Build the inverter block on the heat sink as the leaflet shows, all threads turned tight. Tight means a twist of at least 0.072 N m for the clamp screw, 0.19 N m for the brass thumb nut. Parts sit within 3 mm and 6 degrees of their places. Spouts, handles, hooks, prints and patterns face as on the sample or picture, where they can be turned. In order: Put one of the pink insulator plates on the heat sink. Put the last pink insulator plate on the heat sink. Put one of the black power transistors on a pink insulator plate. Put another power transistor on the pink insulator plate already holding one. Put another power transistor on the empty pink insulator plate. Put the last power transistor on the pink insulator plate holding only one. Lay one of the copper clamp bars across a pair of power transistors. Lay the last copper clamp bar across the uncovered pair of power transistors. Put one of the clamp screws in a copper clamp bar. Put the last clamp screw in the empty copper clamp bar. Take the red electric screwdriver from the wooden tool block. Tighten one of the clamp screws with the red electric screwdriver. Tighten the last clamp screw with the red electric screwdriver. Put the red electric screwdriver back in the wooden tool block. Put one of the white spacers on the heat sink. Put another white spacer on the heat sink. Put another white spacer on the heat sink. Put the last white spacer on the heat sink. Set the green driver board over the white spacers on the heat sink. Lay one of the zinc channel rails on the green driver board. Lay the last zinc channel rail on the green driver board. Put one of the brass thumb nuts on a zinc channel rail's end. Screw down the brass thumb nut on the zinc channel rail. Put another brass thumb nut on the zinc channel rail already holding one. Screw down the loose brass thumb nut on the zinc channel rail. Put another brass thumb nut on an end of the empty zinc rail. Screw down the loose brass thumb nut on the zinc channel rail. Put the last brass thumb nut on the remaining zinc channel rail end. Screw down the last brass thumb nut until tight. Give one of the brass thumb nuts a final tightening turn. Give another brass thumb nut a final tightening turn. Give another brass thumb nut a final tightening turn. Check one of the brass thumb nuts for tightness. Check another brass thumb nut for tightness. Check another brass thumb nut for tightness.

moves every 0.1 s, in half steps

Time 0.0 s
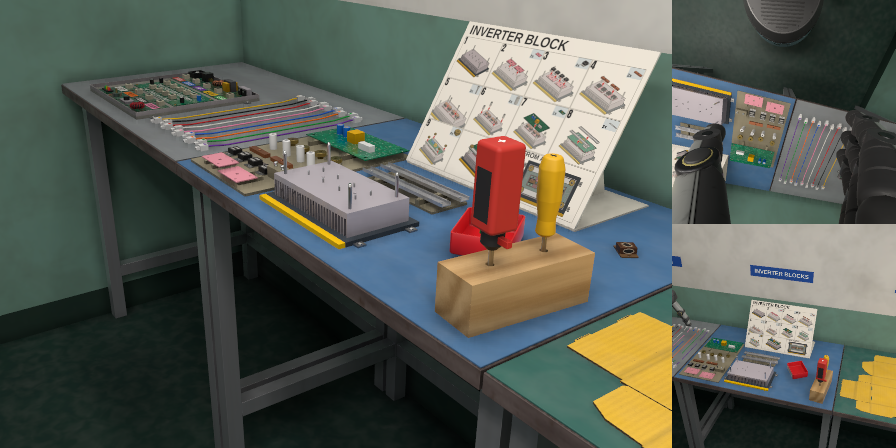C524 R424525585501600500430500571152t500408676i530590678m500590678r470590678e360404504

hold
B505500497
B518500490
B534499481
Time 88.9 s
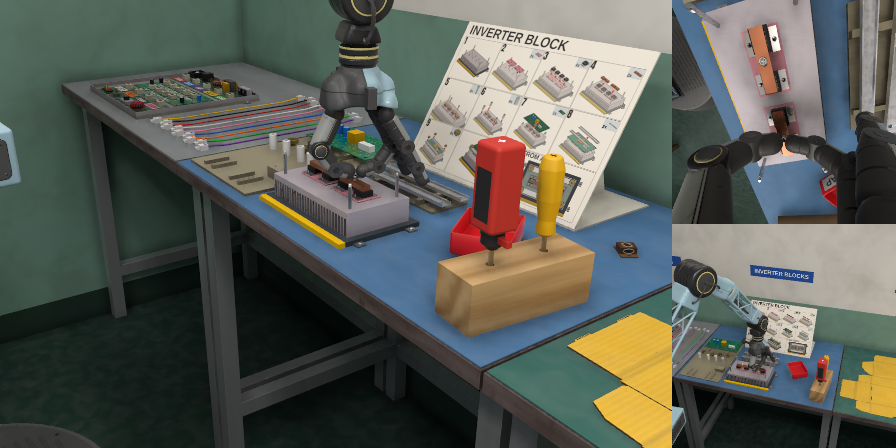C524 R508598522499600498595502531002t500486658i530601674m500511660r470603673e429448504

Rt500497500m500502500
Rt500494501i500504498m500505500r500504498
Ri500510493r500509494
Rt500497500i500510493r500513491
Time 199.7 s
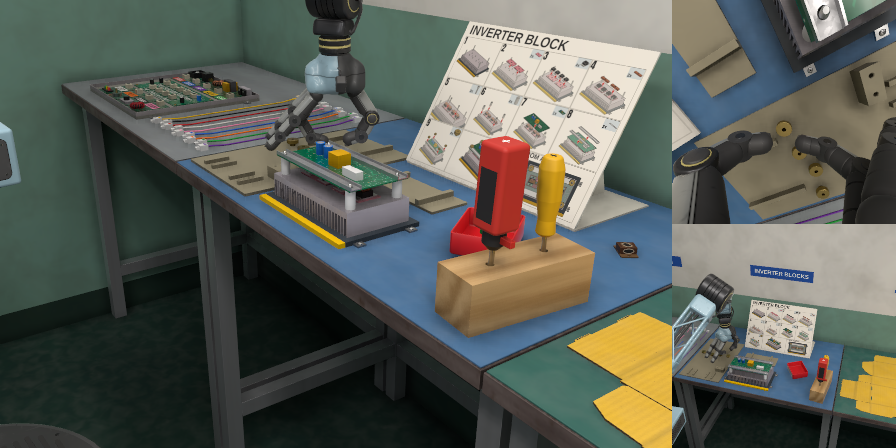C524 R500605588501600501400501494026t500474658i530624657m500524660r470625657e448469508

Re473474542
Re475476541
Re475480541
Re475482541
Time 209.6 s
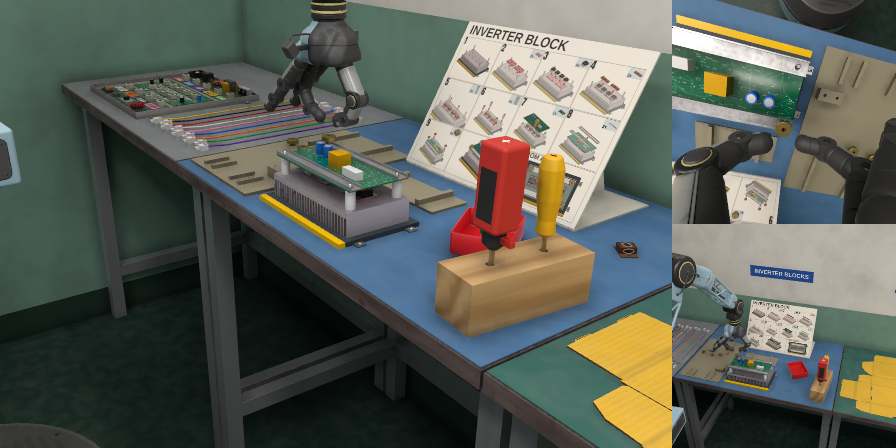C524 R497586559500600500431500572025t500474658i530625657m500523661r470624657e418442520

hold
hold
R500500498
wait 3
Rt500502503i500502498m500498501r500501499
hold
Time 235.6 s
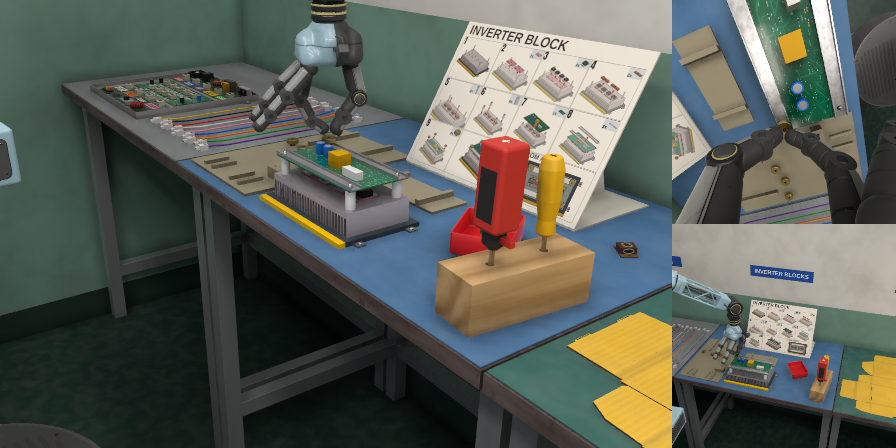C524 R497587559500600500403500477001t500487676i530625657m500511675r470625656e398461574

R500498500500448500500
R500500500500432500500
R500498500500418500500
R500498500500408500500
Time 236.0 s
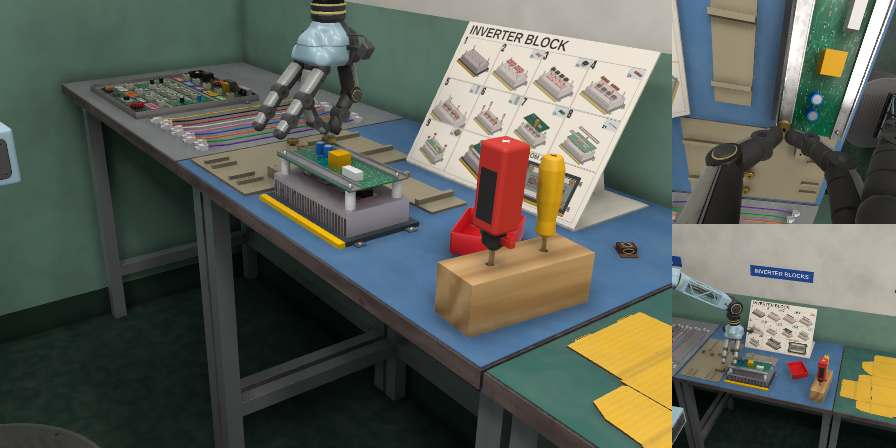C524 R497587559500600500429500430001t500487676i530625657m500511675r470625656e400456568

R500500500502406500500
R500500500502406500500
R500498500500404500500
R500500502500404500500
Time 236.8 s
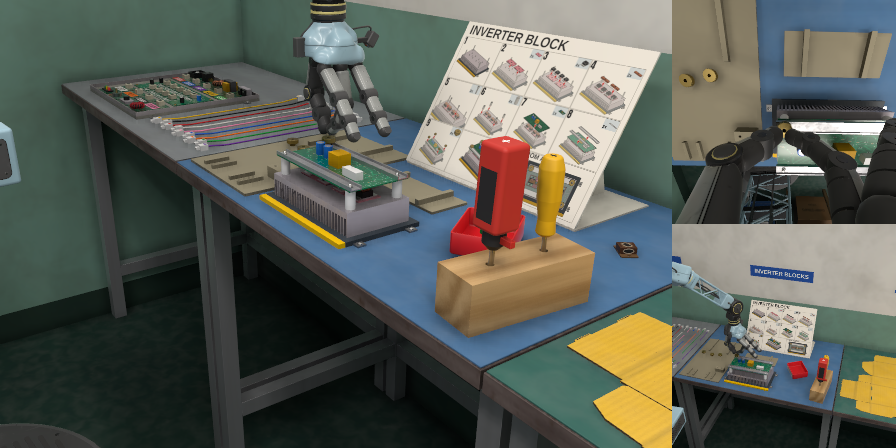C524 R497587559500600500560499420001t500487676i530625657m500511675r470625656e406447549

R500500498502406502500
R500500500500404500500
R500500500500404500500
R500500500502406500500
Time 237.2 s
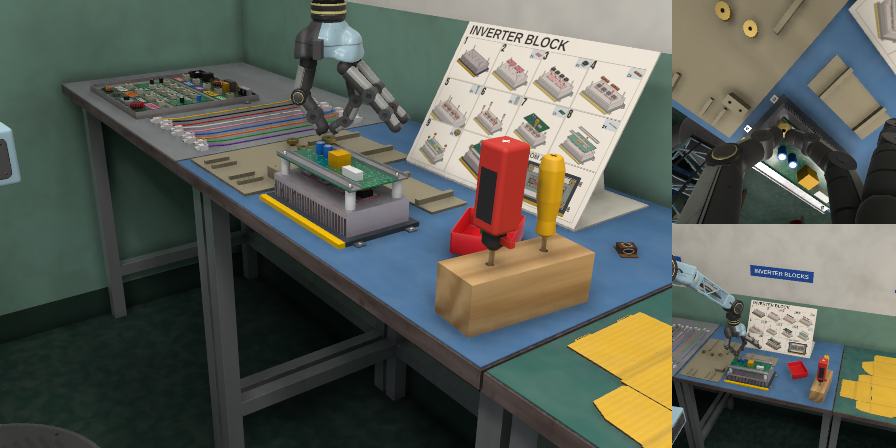C524 R497587559500600500598500479001t500487676i530625657m500511675r470625656e409444541

R500500500502406500500
R500500500500404500500
R498500500500404502500
R500500498500406502500
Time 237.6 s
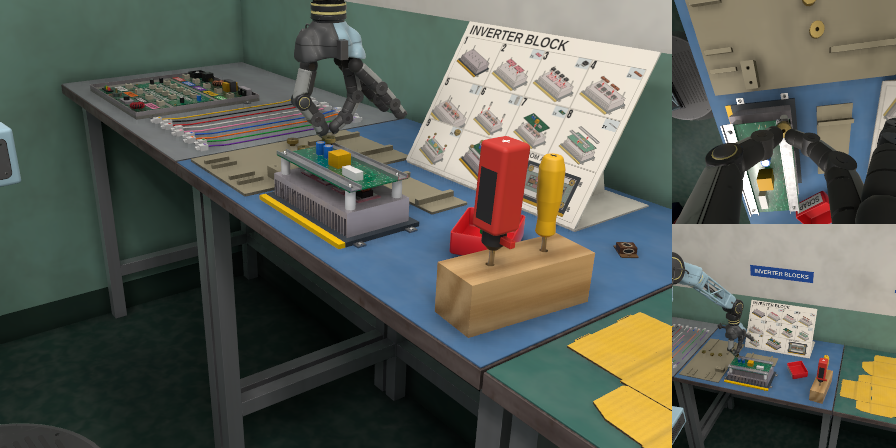C524 R497587559500600500587500549001t500487676i530625657m500511675r470625656e413443533

R500500498500406500500
R500500500502404500500
R500500500502404500500
R502500498500406500500
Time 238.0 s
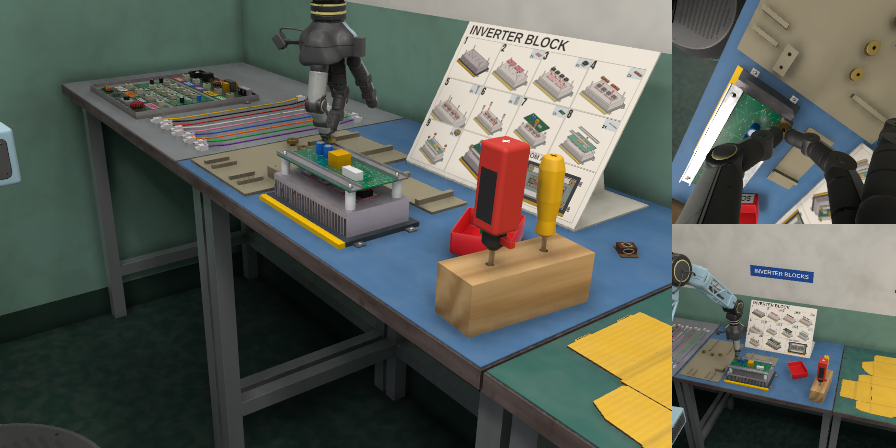C524 R497587559500600500542500591001t500487676i530625657m500511675r470625656e416442525

R500500500500406500500
R500500502500404502500
R500500500500404502500
R500500500502404500500
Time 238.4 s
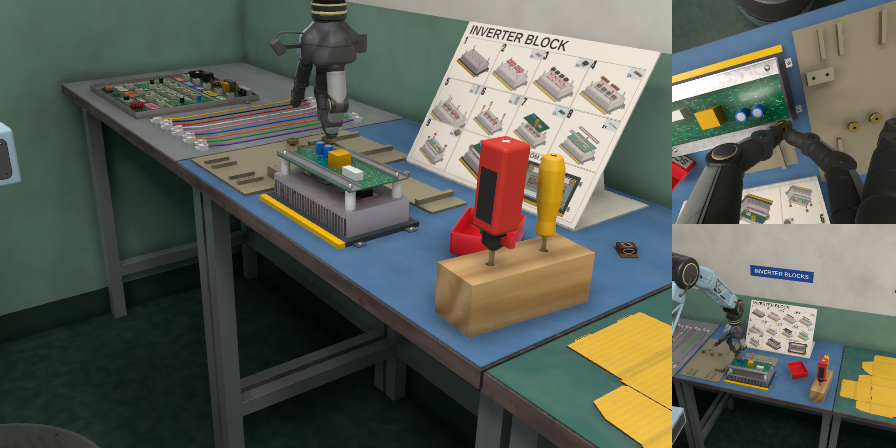C524 R497587559500600500464500593001t500487676i530625657m500511675r470625656e419443518

R498500498502406500500
R500500498500406500500
R500500500500404500500
R500500500500404500500e515508470
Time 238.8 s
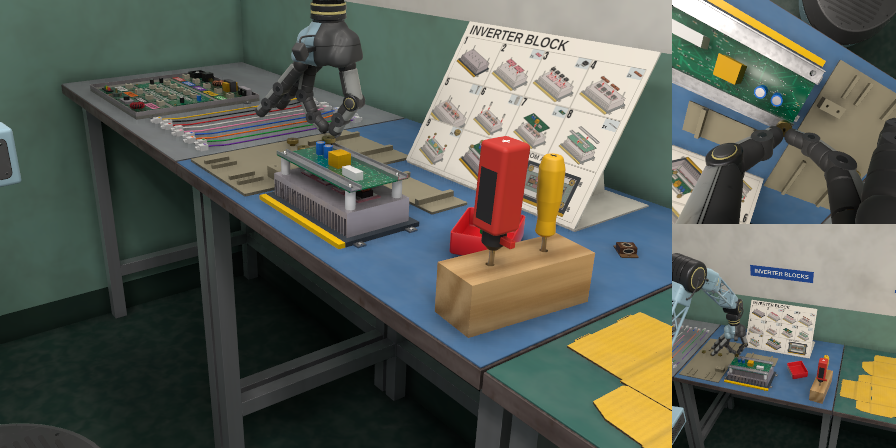C524 R497587559500600500411501546001t500487676i530625657m500511675r470625656e423443510

R500500500500406502500
R500500500500406502500
R500500500502412500500
R500500500502420500500
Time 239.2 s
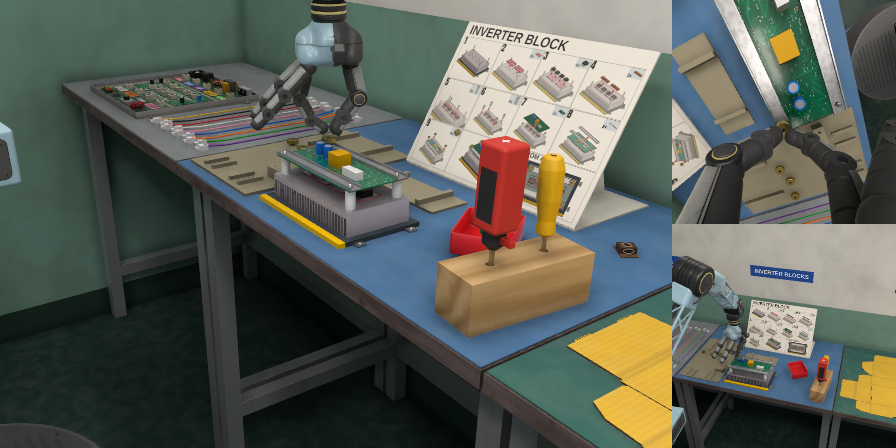C524 R497587559500600500402500480001t500487676i530625657m500511675r470625656e426445503

R500504500500436500500
R500512500500454500500
R498516502500474500500e520514480
R500514500e518514480
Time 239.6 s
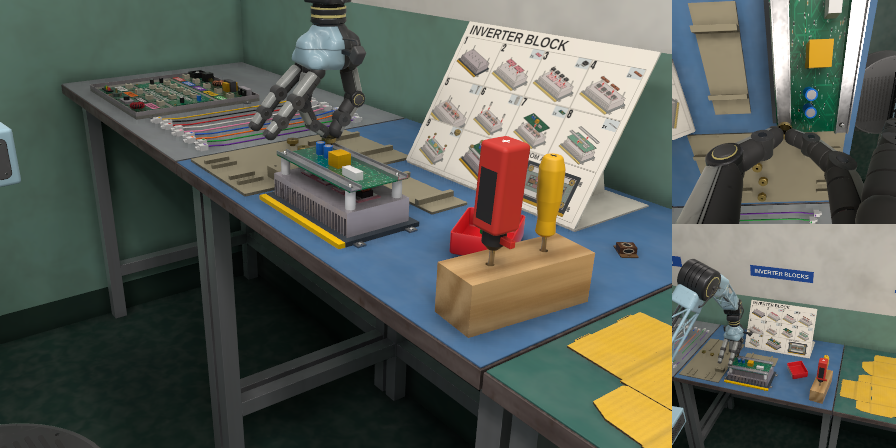C524 R497588559501600500412500452000t500487675i530625657m500511675r470625656e429448498

R500514500500512500500
R498516500500532502500
R498516500500552502500
R498516498500568502500
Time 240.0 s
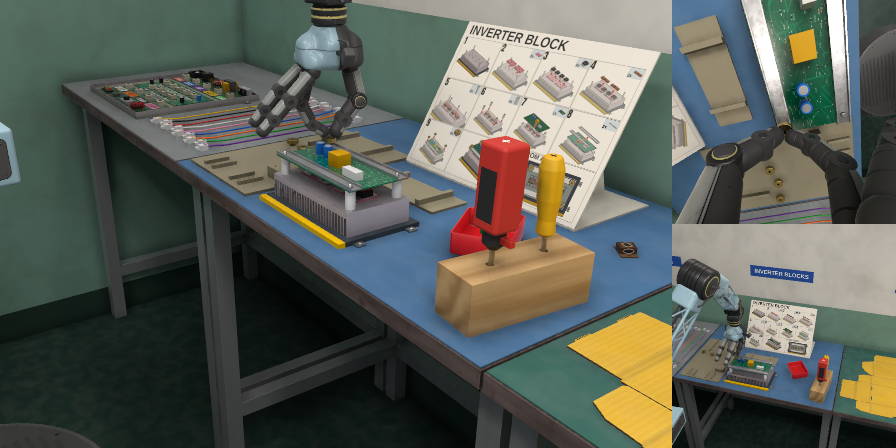C524 R497588559500600500403500477000t500488675i530625657m500511674r470625656e429448498

R498516500500582500500
R498516500498592500500
R498516500498598502500
R498516500500598502500
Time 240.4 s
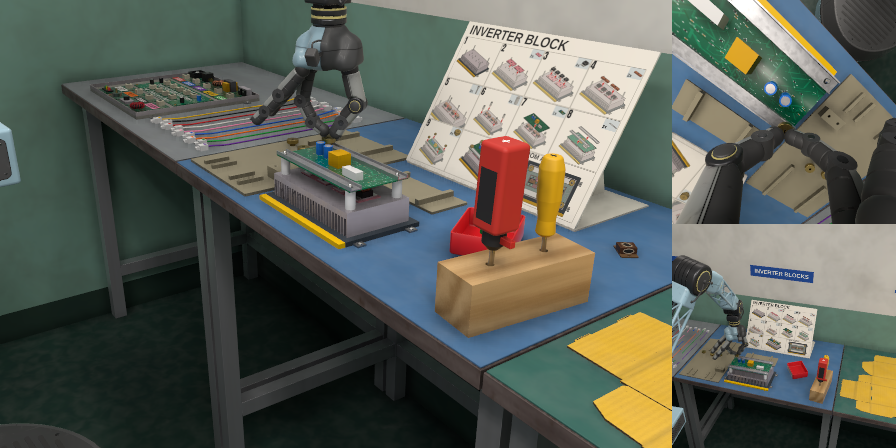C524 R497588559501600500409501542000t500488675i530625657m500511674r470625656e426445506

R498514500500598502500
R496514500498600502500
R496514502498600502500
R496514502500598500500
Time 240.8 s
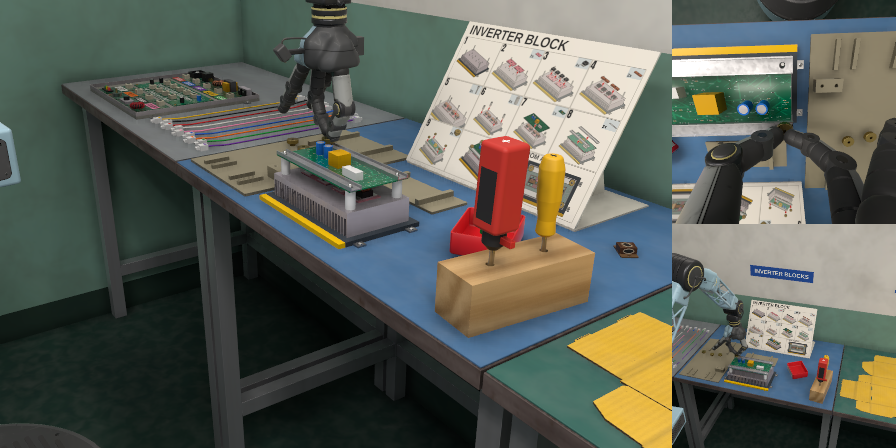C524 R497588559500600500460500592000t500487675i530625657m500510674r470625656e422444514

R496514502500598500500
R498514502500598500500
R498514502500598502500
R498514502500598500500
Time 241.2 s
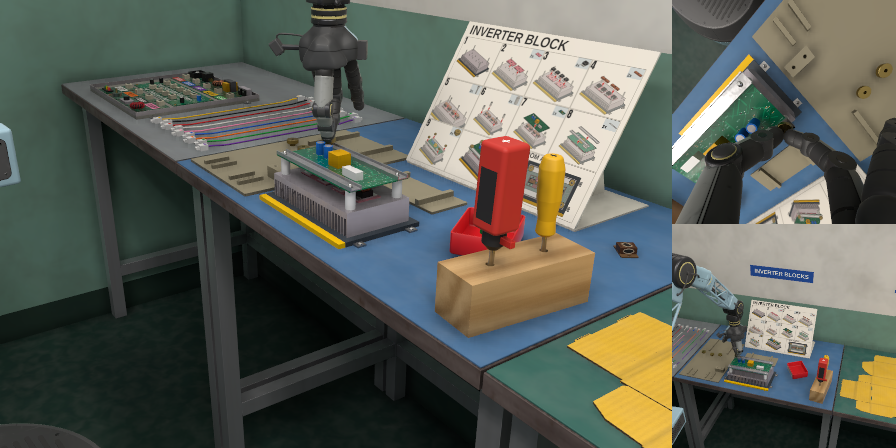C524 R497588558500600499530501596000t500487675i530625657m500510674r470625656e419443522

R498514502500600500500
R498514504502600500500
R498514504502598500500
R498514504500598500500
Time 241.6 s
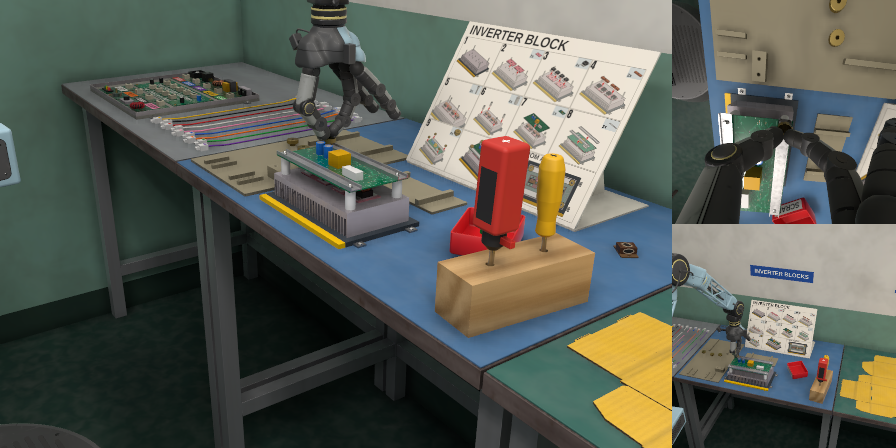C524 R497588558500600500585500552000t500487675i530625657m500510674r470625656e415443529

R500514504500598500500
R500514504500598498500
R500514504500598498500
R500514504500600500500
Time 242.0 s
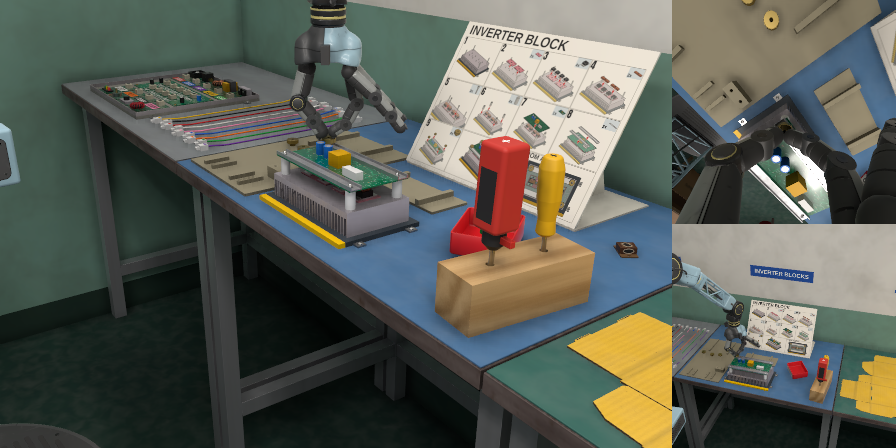C524 R497589558500600500599500483000t500487675i530625657m500510674r470625656e412444537

R502514502500600500500
R502514502498598498500
R502514502498598498500
R502514500500598498500e486518552
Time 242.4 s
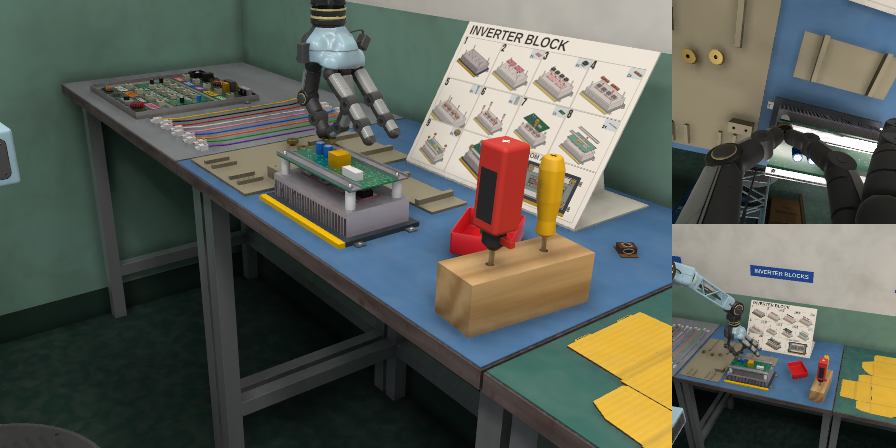C524 R497589559500600500563501423000t500488675i530625657m500510674r470625656e409446545

R504514500500598498500e486520552
R504512500498600500500
R504512500498600500500
R502512500498598500500
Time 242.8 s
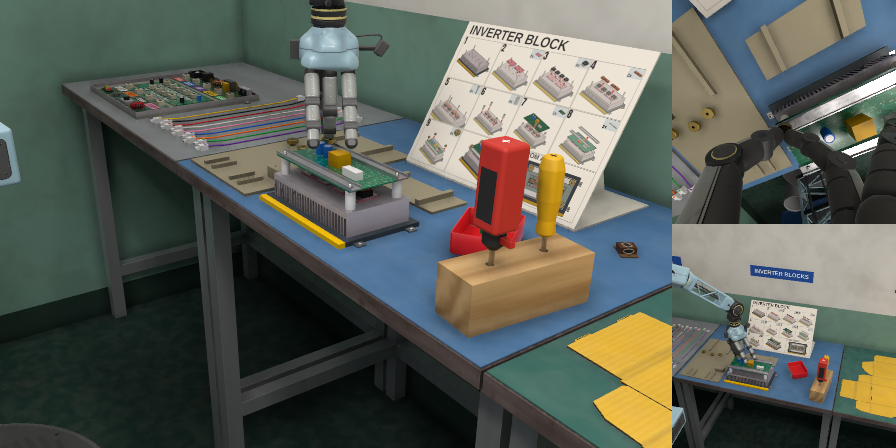C524 R497589559500600501496501400000t500488675i530625657m500510674r470625656e406450554

R502512500498598498500
R502512498498598500500
R502512498498600500500
R502512498498600500500
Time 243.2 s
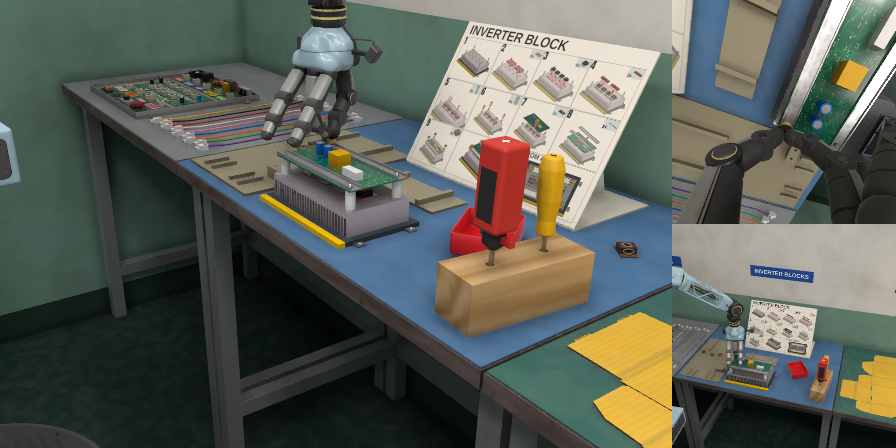C524 R497589559500600501432501427000t500488675i530625657m500510674r470625656e402454564

R502512498498594500500e485544562
R502512498498584500500e487546560
R502512498498570500500t500499501e491538545
R502512496498554500500
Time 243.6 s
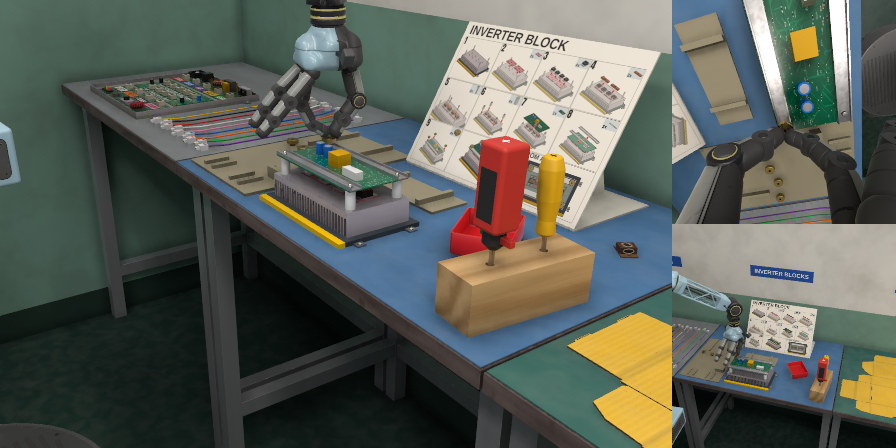C524 R497589559501600501403501475000t500489674i530625657m500510674r470625656e399461574

R502512496498534502500
hold
R499512494
Rt500499501
hold
R499506494
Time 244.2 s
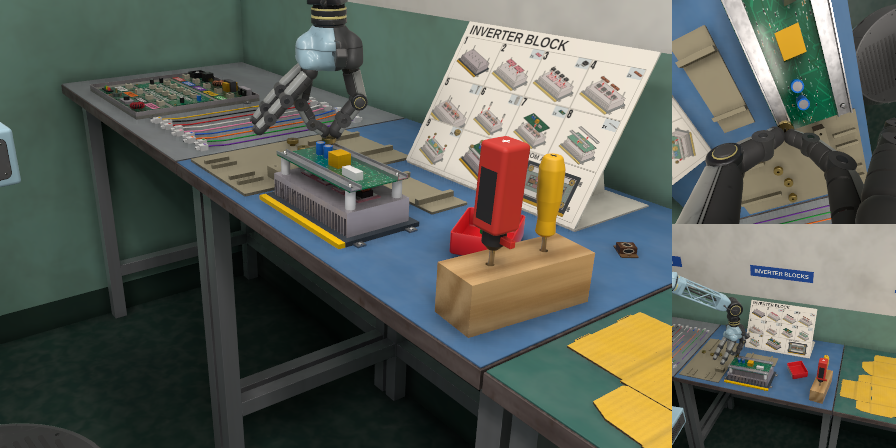C524 R497589559500600501401500484000t500489674i530625657m500510674r470625656e398462576

R499498494
R500492496
R500486498
R500486502500502500500
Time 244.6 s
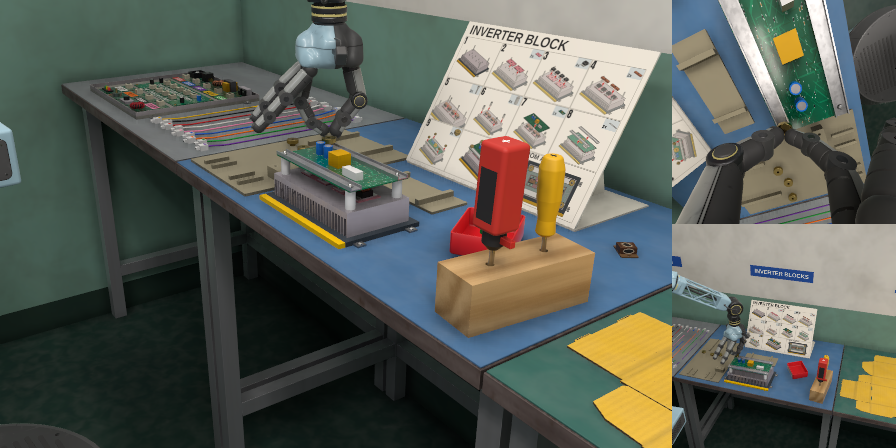C524 R497588558500600500401500484000t500488675i530625657m500511675r470625656e398462575

R500492502
hold
hold
R500498500500498500500t500497500i500500499m500505501r500499501
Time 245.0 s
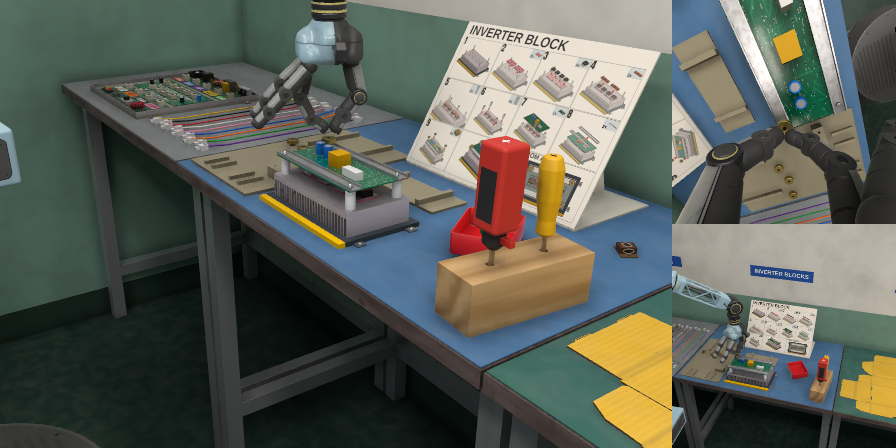C524 R497586559500600500401500485000t500488675i530625657m500511675r470625656e397461575

R499488506500486500500t500469496i500499500m500532497
R497480512500472500500t500471490m500527492
R498484520500452500500t500481485m500516487
R499494528500434500500t500496486m500500488
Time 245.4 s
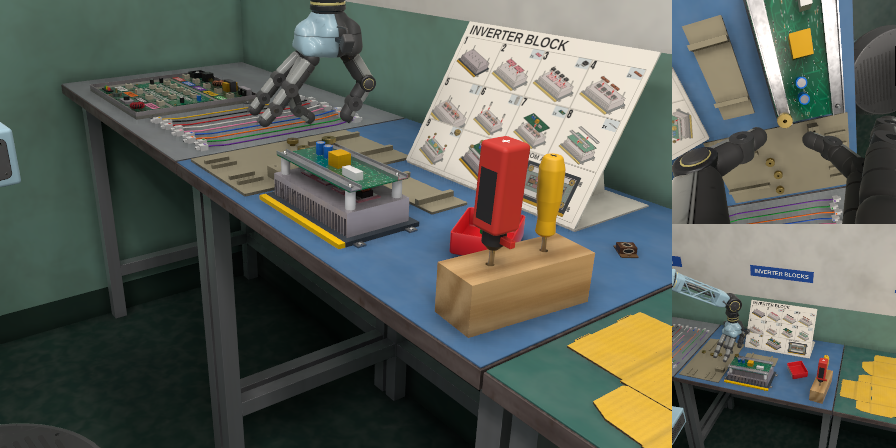C524 R496583561500600500406500465048t500464667i530619662m500535667r470625657e396458573

R498500532500426500500t500504491m500494493
R496500531502426498500t500504495m500491497
R496500531502426498500t500503498m500494499
R496500531500424500500t500503501m500494500
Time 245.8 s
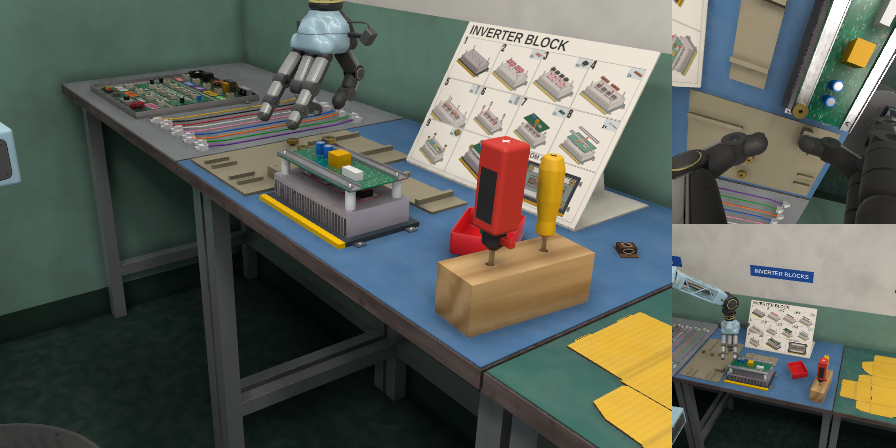C524 R496583568501600500439501421035t500468656i530619662m500527660r470624657e397454568

R498500532500424500500t500505502
R498500532500424500500t500503501m500499500
R496500531500424500500t500504499i500504496m500497498r500498502
R496500533502424500500t500501500i500506495m500499500r500501500e506492485
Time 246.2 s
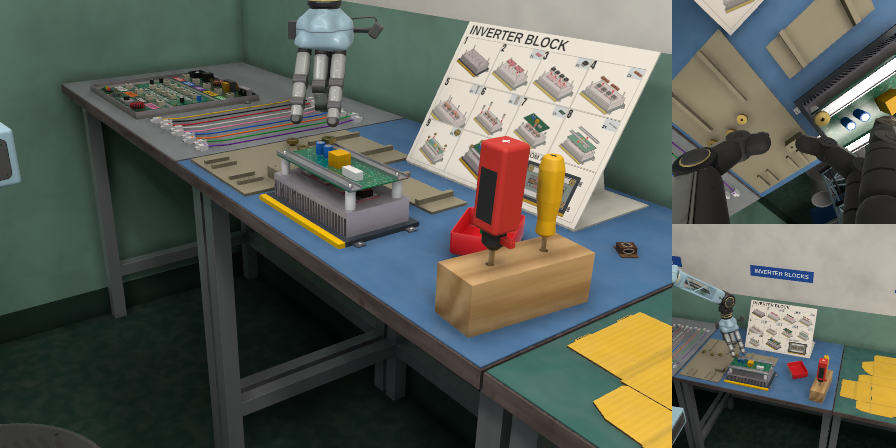C524 R495583575501600500493500400028t500472658i530619662m500524660r470624657e399452563

R496500533502426500500t500499500e506492485
R496500533500426500500t500501499i500504496m500497499r500498501
R496500533500424500500t500502500i500502498m500501500r500499500
R496502531500424500500m500501500r500502498
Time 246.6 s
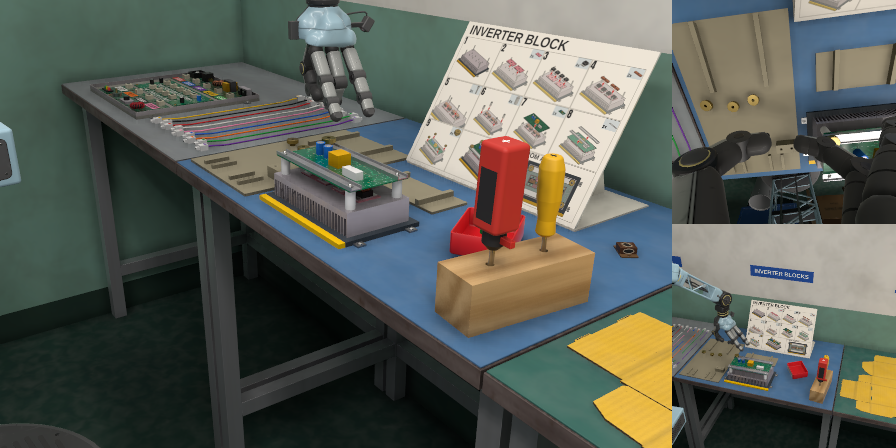C524 R494583582501600500548500412025t500473657i530623658m500522659r470620661e400450560

R496510531502426500500r500503497
R498518532502426500500i500501499r500503497
R498532532500424500500r500503497
R496542533500424500500r500503497
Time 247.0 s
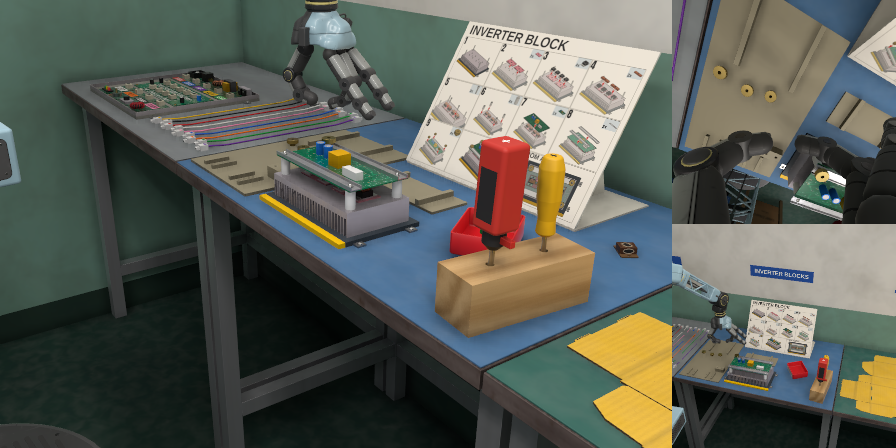C524 R494587589501600500588500452025t500474658i530624657m500523660r470619662e405451557

R496550533500424500500r500503497
R496552531502426498500
R496552531502428498500r500503497
R497546527500434500500
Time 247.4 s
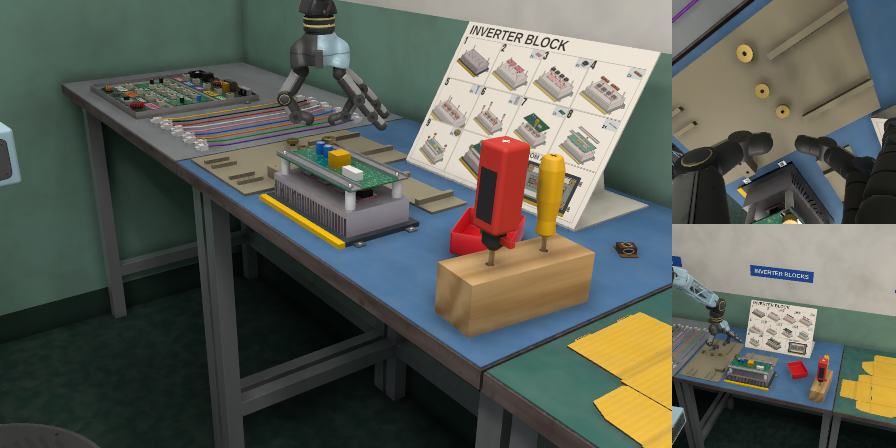C524 R493598596501600501600499506025t500474658i530625657m500523660r470617664e412455557

R498540520500452500500
R499532512502472500500
R498516504502486500500r500506495
R500504500
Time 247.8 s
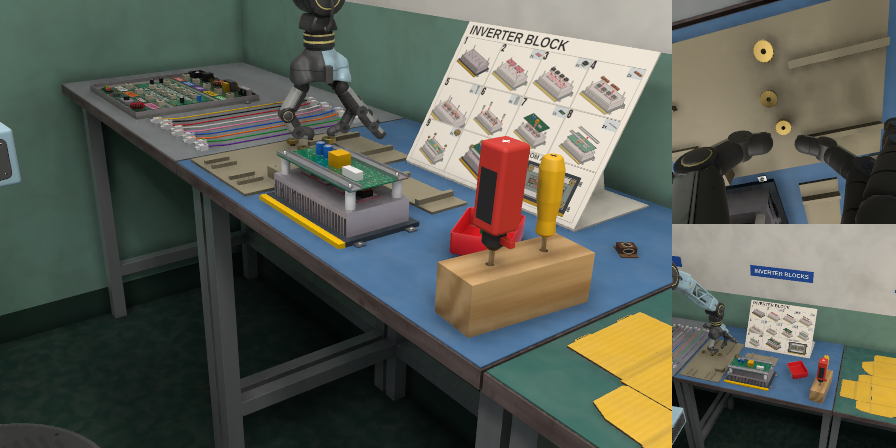C524 R493605599501600501595499531025t500474658i530625657m500523660r470616665e416459557

hold
Rr500505496
Rr500505496
Rr500505496
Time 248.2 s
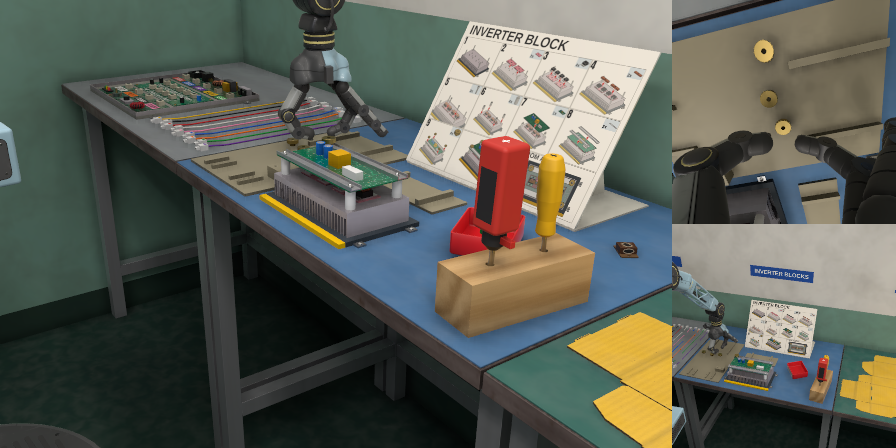C524 R492605599501600501595499531025t500474658i530625657m500523660r470621661e416459557

R498510500r500504496
R498526500
R500532498
R500528498
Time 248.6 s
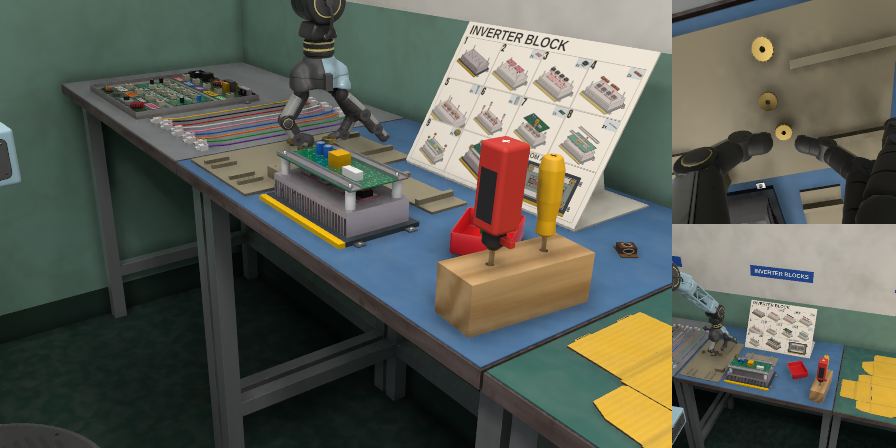C524 R492609599501600501595499531025t500474658i530625657m500523660r470624657e418461558

R500520498
R500516500
R500510500
R500504498
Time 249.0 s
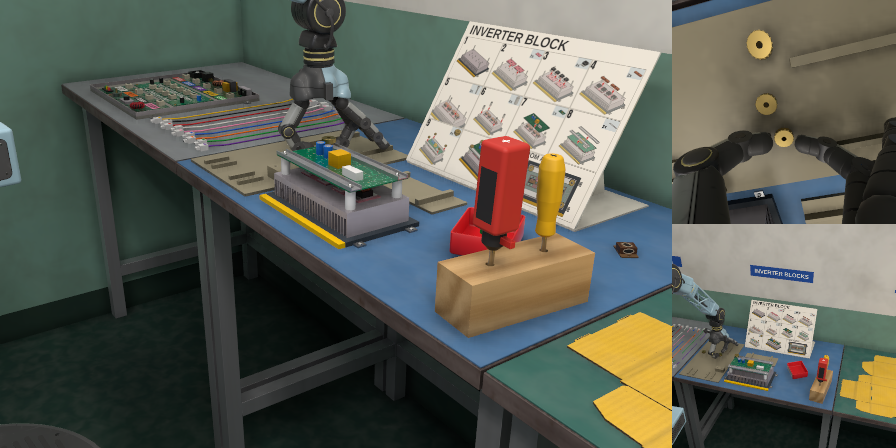C524 R492613599501600501595499531025t500474658i530625657m500523660r470624657e419463559

hold
R502500500
hold
R500500500t500503500m500497500
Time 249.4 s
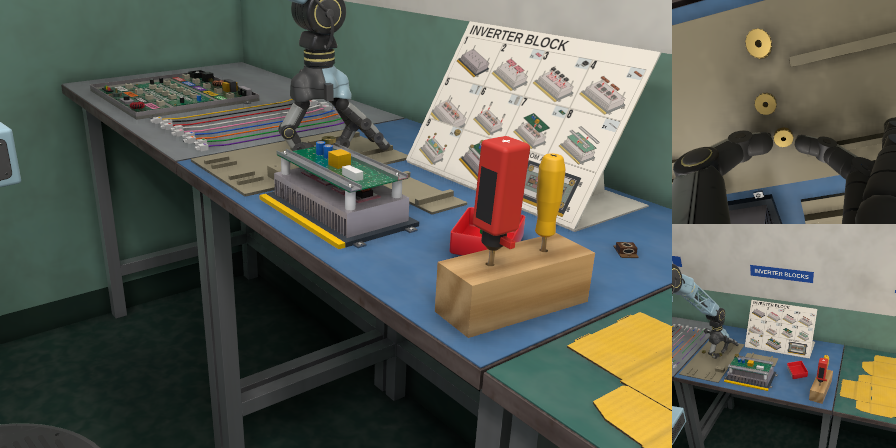C524 R493613599501600501595499531025t500474658i530625657m500523660r470624657e419463559

Rt500505500m500495500
hold
Rt500504500m500495500
Rt500503500m500495500
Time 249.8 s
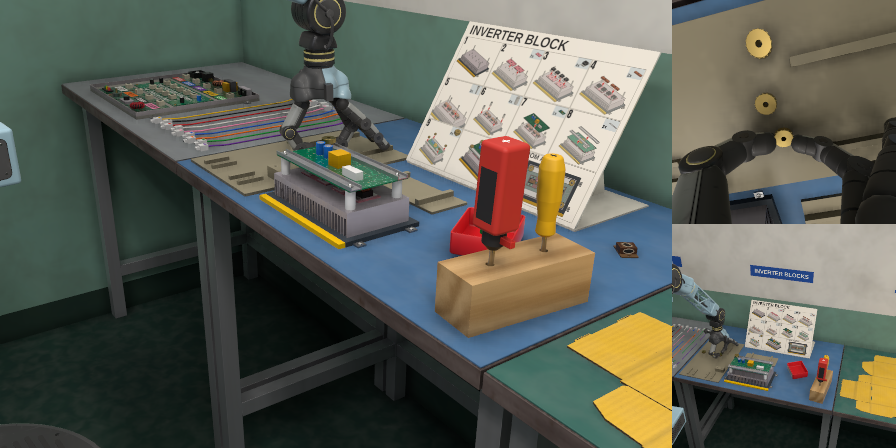C524 R492613599501600501595499531017t500478658i530625657m500519660r470624657e419463559

Rt500499500m500499500
Rt500501499i500497503m500496498r500497503
R498502500t500501498i500493506m500496497r500494505
R498500500t500503498i500493506m500495497r500493506
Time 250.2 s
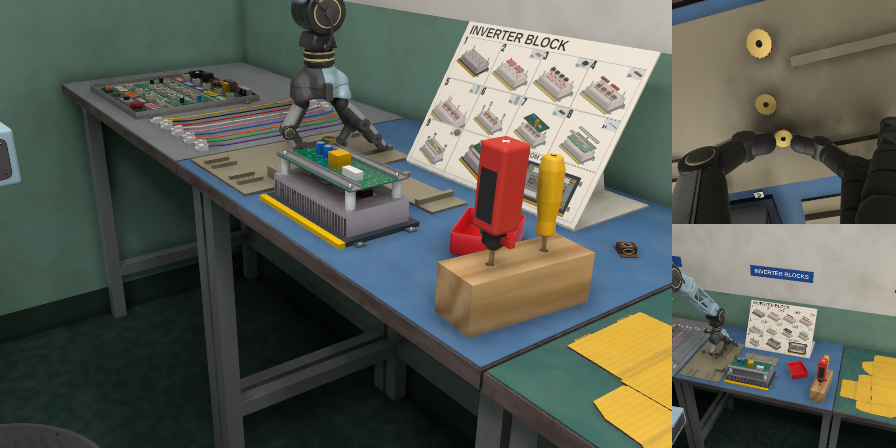C524 R492613599501600501595499531016t500478658i530620661m500518660r470621660e419463559

R500498500i500493505m500495498r500492506
R500490500i500494505r500492506
R502480498t500504498i500493505m500494498r500492506
R505466487500496500500i500493505r500492505
